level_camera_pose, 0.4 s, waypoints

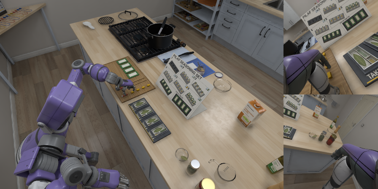R -125 783 194, 0 100 0, 100 0 0, 96, tips 15 -12 123, 21 106 124, 4 106 125, -13 107 122. L -99 977 874, 4 100 2, -86 5 -50, 39, tips 15 -9 124, 15 -84 126, 6 -43 74, -10 -40 66. Base. Camera 1953, 0 75 66, 100 0 0
R469696298500600500600500500096t500500500i500500500m500500500r500500500 L475744469504600502414505450039t500500500i500500500m500500500r500500500 B500500500

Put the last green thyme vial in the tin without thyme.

L453746493501600501413501450040r500500499
